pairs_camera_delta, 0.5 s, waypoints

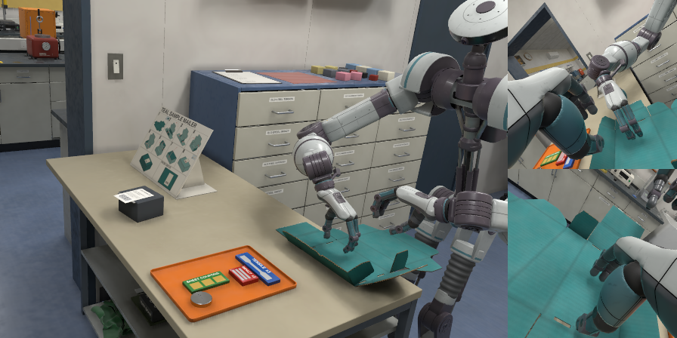R 274 230 1567, -9 94 32, 60 31 -74, 78, tips 21 9 153, 30 107 155, 6 108 155. L 377 145 1362, -47 61 63, 54 77 -34, 41, tips 21 -27 153, 30 -88 155, 6 -89 154. Base. Camera 759, 9 -94 -33

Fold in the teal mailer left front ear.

R: position x=-68 y=-72 z=-19 rotation rx=-9.0 ry=+19.2 rz=+1.1 grip=-21 thumb thumb_x=+0 thumb_y=+11 thumb_z=+0 index index_x=+0 index_y=-11 index_z=+0 middle middle_x=+0 middle_y=-11 middle_z=+0 | L: position x=-39 y=+3 z=+47 rotation rx=-11.7 ry=+3.2 rz=-11.9 grip=+22 thumb thumb_x=+0 thumb_y=+11 thumb_z=+0 index index_x=+0 index_y=-11 index_z=+0 middle middle_x=+0 middle_y=-11 middle_z=+0 | base forward=+0 left=+0 turn_left=+0.0
